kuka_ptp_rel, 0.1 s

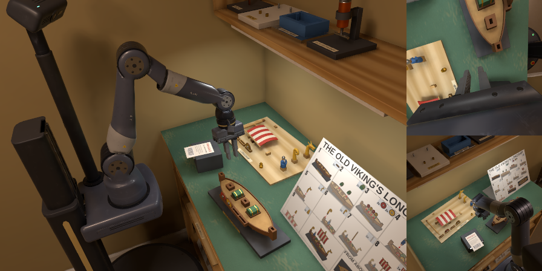R joints 6 27 95 -12 57 86, 467 -79 120, 1 -18 -98, -100 -9 1, 20. Torso joints 499. Base. Camera 97 -1007 891, 23 80 -56, 93 -35 -12

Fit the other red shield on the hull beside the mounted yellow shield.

PTP_REL {A1 -2.85, A2 1.70, A3 -2.02, A4 0.04, A5 0.77, A6 3.02}
